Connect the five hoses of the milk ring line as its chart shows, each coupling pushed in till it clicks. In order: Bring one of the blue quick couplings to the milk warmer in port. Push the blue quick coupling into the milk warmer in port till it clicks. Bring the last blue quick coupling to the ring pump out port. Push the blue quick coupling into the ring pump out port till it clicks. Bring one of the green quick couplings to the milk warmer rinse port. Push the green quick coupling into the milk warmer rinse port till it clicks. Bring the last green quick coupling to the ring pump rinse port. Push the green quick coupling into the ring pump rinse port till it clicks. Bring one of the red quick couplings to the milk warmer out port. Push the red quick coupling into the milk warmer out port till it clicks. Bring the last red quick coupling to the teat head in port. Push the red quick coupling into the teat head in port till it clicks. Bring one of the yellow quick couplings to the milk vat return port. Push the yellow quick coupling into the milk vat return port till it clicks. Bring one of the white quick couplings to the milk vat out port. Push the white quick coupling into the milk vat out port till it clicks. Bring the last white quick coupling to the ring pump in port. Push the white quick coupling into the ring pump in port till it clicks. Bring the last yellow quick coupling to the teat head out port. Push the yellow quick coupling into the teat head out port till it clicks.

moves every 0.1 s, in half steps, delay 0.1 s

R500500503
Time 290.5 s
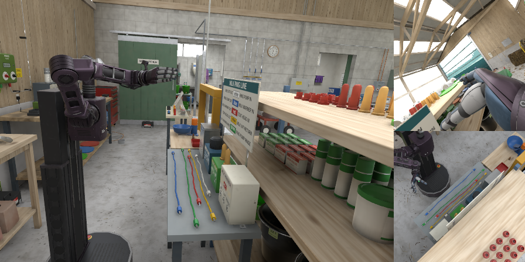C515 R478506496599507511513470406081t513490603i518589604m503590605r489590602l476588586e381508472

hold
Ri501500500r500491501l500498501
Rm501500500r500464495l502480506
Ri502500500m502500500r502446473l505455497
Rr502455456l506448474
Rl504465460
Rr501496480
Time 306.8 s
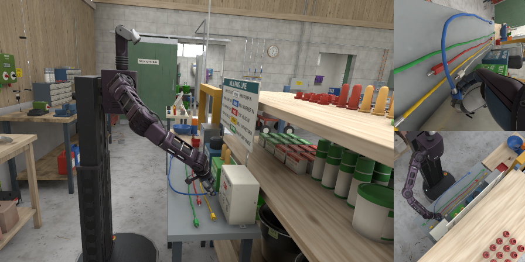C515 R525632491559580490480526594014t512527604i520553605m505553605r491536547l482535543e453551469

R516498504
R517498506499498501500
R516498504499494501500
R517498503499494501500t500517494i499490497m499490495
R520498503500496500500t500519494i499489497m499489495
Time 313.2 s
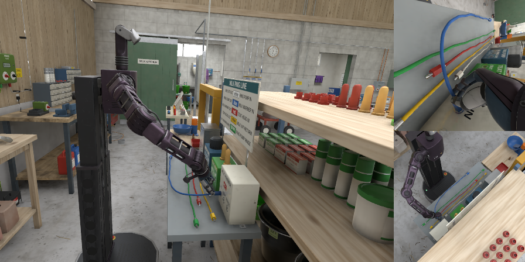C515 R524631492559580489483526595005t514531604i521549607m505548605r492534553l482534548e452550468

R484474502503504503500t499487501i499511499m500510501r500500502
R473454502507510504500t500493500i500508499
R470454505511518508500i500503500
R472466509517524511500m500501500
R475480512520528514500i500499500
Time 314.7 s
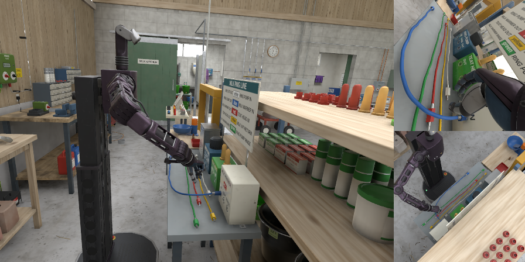C515 R506620500528596499541489590027t513519604i520559605m505559605r492534555l482533550e439538458

R465498524520530514500
R466496526520530514500
R465496527521532515500
R466496529521532515500
R466498529520530514500
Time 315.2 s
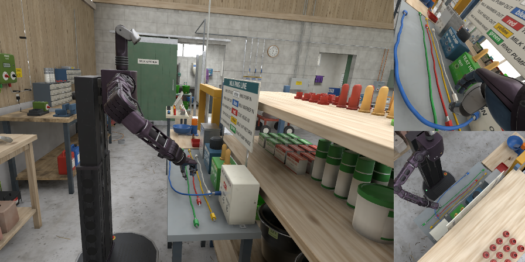C515 R497620506517598510565481573027t513519604i520559605m505559605r492534555l482533550e436536456

R466498526520530514500
R466498526521530513500
R468498527521530513500
R466498529520530514500
R468496527521532515500
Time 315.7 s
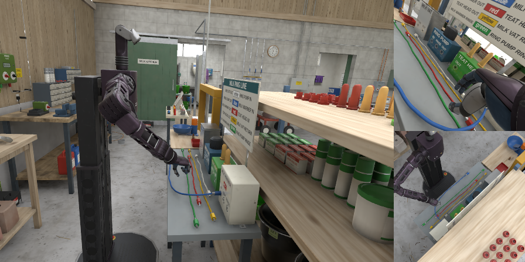C515 R488620512510596524584479550027t513519604i520559605m505559605r492534555l482533550e431536455

R465498527521532515500
R466498526520530514500e484508499
R466500526520530514500e487508499
R465500524520530514500
R468500524521530513500
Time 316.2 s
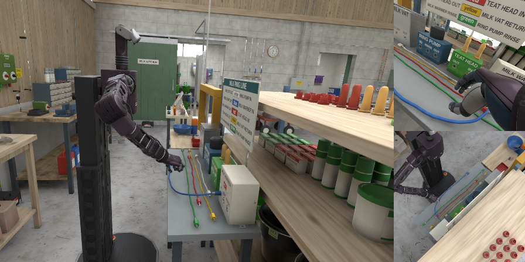C515 R479619518507592539596484522027t513519604i520559605m505559605r492534555l482533550e428537455

R472500523517526511500
R478500520513520510500
R487500513509512506500
R494500506
R499500501500500500500
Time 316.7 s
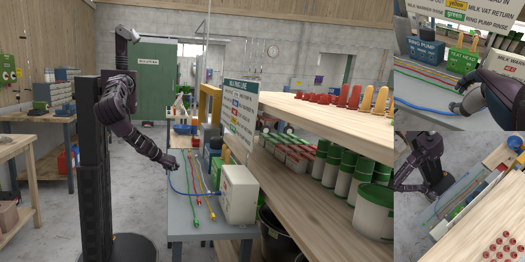C515 R474619522508587548599490503027t513519604i520559605m505559605r492534555l482533550e427539455

hold
hold
B500502500
B500509500
B499520500
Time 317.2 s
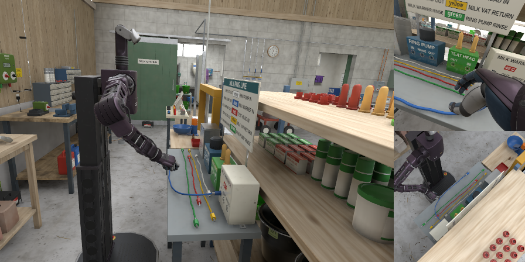C515 R474619522507587548599490503027t513519604i520559605m505559605r492534555l482533550e427539455

B499530500
B498539500
B498548500
B498555500
B498560500
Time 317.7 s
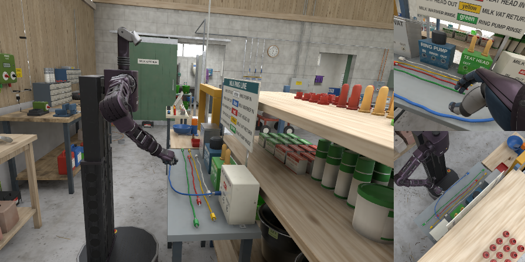C515 R470619543507587548599490503027t513519604i520559605m505559605r492534555l482533550e424540472

B498564501
B498566501
B498567500
B498566500
B498565500
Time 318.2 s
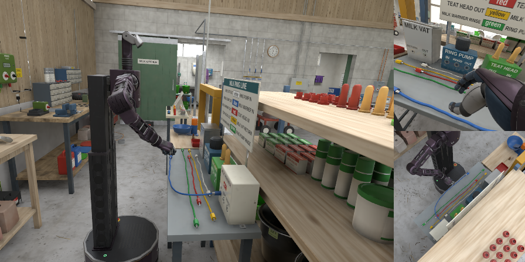C515 R465619578507587548599490503027t513519604i520559605m505559605r492534555l482533550e419539507

B498559500
B498554500
B498547500
B498539500
B499530500
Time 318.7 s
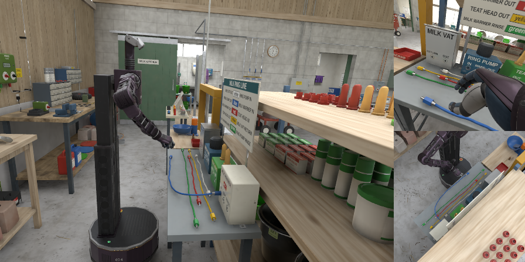C515 R460619608507587548599490503027t513519604i520559605m505559605r492534555l482533550e414539538

B500521500
B500510500
hold
hold
hold
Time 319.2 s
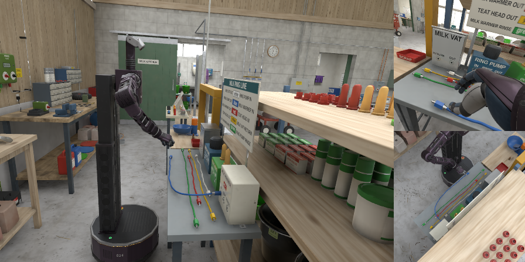C515 R459619615507587548599490503027t513519604i520559605m505559605r492534555l482533550e412539548

hold
hold
hold
hold
hold
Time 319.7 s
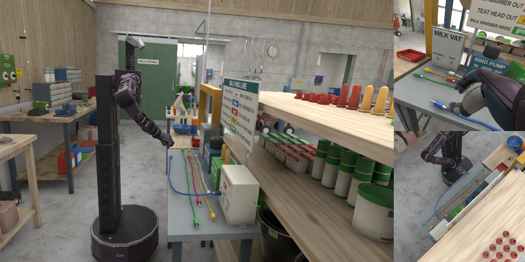C515 R459619615507587548599490503027t513519604i520559605m505559605r492534555l482533550e412539548

R509528514
R517558525
R523578534501500501500
R523580534
R517572534
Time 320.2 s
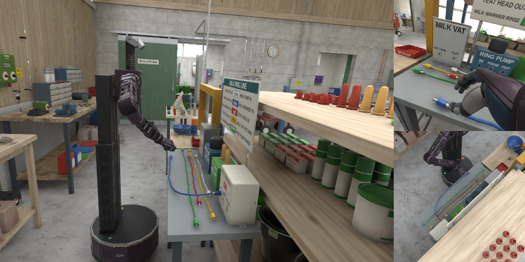C515 R462631620507587549599490503027t513519604i520559605m505559605r492534555l482533550e414549551

R510560532
R505548530
R502538524
R500522514
hold
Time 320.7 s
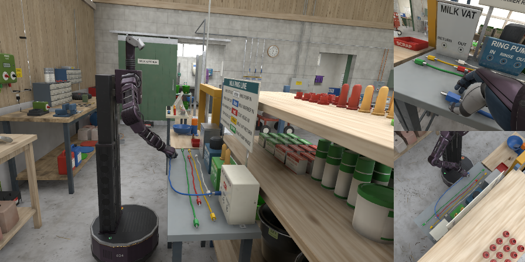C515 R464644626507587549599490503027t513520604i520559605m505559605r492534555l482533550e416564558

hold
R501502501t499499500
Rt499499501
R499502501t499504500i500496500m500495500
R493502501e501498499
R493502501t499505500i500496500m500495500e501498499
Rt499504500i500495500m499495500
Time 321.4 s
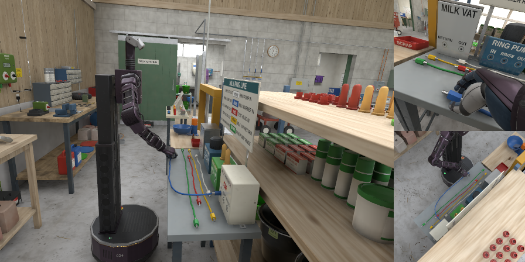C515 R463644626507587549599490503021t513522604i520556605m506556605r492534555l482533550e417564559

Rt499503500m499495500
Rt500504500i500495500m499494500
R496504501t500499500i500501500
Rt500501500i500499500m500498500
R496504501t501510497i499495498m500495497r500500499
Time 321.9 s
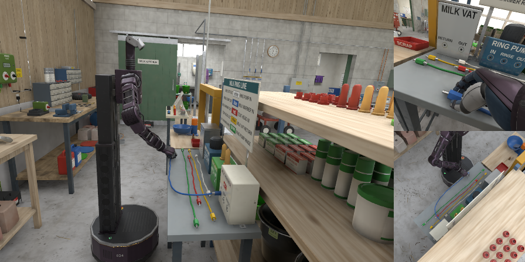C515 R464644626508587549599490503017t513524605i520553606m505554606r492534555l482533550e417564559

R496502501t502520494i498490497m499491496r500500497l501500498
R496488501501504501500t502525490i498488495m499488494
R497466500503512503500t502523491i498488496
R500450500504522504500t502519493i499489496m500490496r500500498l501500498
R501446499506532506500t502515495i499491497m500492497r500500498
